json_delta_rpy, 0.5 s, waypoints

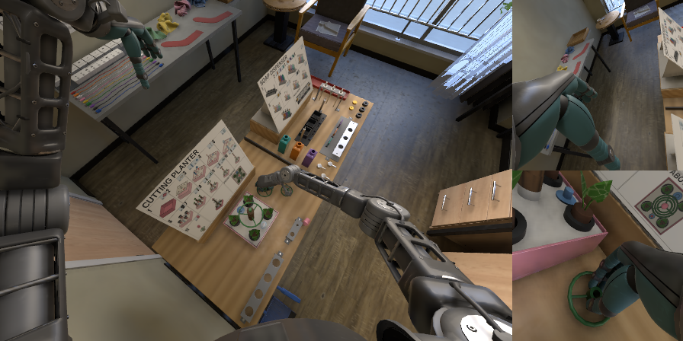R 489 -101 18, 0 0 -100, 25 97 0, 17, tips 15 27 125, 24 57 125, 6 61 125, -10 40 66. L 680 185 600, 0 0 -100, -98 18 0, 96, tips 15 12 123, 21 -106 124, 4 -106 125, -13 -107 122. Base. Head -10 66. Camera 219 -10 894, 40 -7 -91, -17 -99 0

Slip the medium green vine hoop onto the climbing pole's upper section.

{"right": {"position": {"x": 0.0, "y": 0.1, "z": 85.1}, "grip": 0.00, "thumb": {"thumb_x": 2.0, "thumb_y": 19.0, "thumb_z": -6.0}, "index": {"index_x": -2.3, "index_y": -10.0, "index_z": -3.8}, "middle": {"middle_x": 0.1, "middle_y": -8.8, "middle_z": -4.0}, "ring": {"ring_x": 0.0, "ring_y": 0.1, "ring_z": -5.3}}, "left": {"position": {"x": 0.3, "y": -0.2, "z": 0.3}}, "base": {"forward": -0.1, "left": 0.0, "turn_left": 0.0}, "head": {"pan": 0.2, "tilt": -0.1}}
